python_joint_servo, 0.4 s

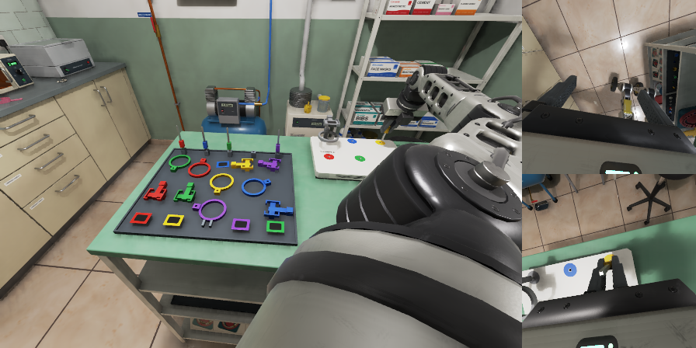R joints 108 112 -97 46 81 -66 -5, 107 -856 943, 21 -38 -90, -87 -49 0, 12. L joints -30 124 32 98 119 -84 25, 420 358 1069, 0 0 -100, 0 -100 0, 110. Torso joints 401. Base. Head -55 40. Camera 89 -70 1284, 44 -63 -64, -82 -57 0
right.servo_j([1.884, 1.955, -1.698, 0.807, 1.411, -1.157, -0.091])
right.gripper.move(0.012)
left.servo_j([-0.515, 2.168, 0.555, 1.718, 2.074, -1.458, 0.430])
left.gripper.move(0.110)
torso.move(0.401)
base.move(0.000, 0.000, 0.000)
head.move(-0.959, 0.695)

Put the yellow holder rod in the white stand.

right.servo_j([1.901, 1.945, -1.730, 0.787, 1.426, -1.142, -0.107])
right.gripper.move(0.000)
